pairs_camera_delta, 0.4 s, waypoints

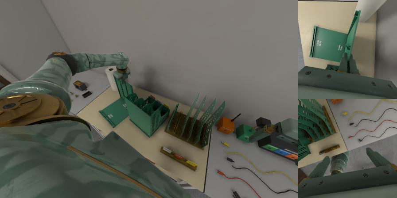R 415 167 326, 0 67 74, 81 44 -39, 110. L -203 -130 766, -19 51 84, 68 -55 49, 3. Base. Head 36 48. Camera 740, 0 -67 -74

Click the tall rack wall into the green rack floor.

R: position x=+0 y=+0 z=+0 | L: position x=+0 y=+3 z=+3 rotation rx=-0.1 ry=+0.0 rz=+0.0 grip=+25 | base forward=+0 left=+0 turn_left=+0.0
